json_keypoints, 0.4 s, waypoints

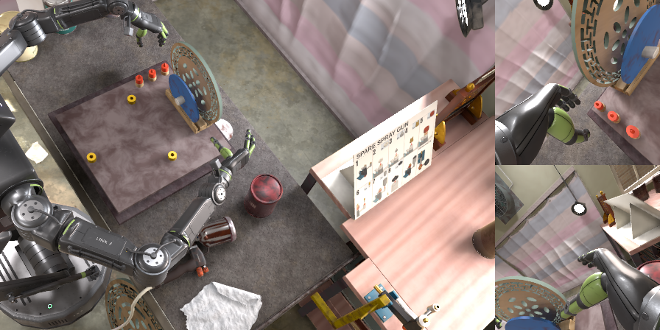R 663 -250 1073, 39 89 -24, 92 -38 9, 96, tips 15 -12 123, 21 106 124, 4 106 125, -13 107 122, -28 104 102. L 668 233 1016, 0 0 -100, -92 38 0, 54, tips 15 -12 125, 21 -80 125, 4 -81 125, -12 -80 122, -28 -81 109. Base. Camera 39 -782 2452, 39 27 -88, 79 -59 17
{"right": {"points": [615.6, -356.1, 1102.8, 609.6, -227.6, 1068.2, 716.2, -272.1, 1078.8], "thumb": [15.0, -12.0, 123.1], "index": [21.1, 105.7, 124.2], "middle": [4.0, 106.3, 125.3], "ring": [-12.5, 106.7, 121.6], "little": [-28.1, 104.4, 102.2]}, "left": {"points": [668.5, 232.8, 1135.9, 634.0, 246.6, 1015.9, 702.3, 218.5, 1015.8], "thumb": [14.7, -11.8, 124.7], "index": [21.0, -80.5, 125.5], "middle": [4.1, -80.9, 125.4], "ring": [-12.4, -79.9, 121.7], "little": [-27.6, -80.6, 109.0]}, "base": [0.0, 0.0, 0.000]}

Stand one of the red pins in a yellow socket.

{"right": {"points": [615.3, -356.0, 1102.9, 609.6, -227.5, 1068.2, 716.1, -272.2, 1078.7]}, "left": {"points": [691.4, 225.8, 1118.1, 664.4, 236.8, 998.2, 717.0, 214.4, 998.0], "thumb": [15.4, -26.2, 123.2], "index": [20.9, -72.1, 125.0], "middle": [4.1, -75.9, 124.9], "ring": [-12.5, -76.4, 121.7], "little": [-27.5, -78.7, 109.2]}, "base": [-0.1, -0.1, 0.000]}
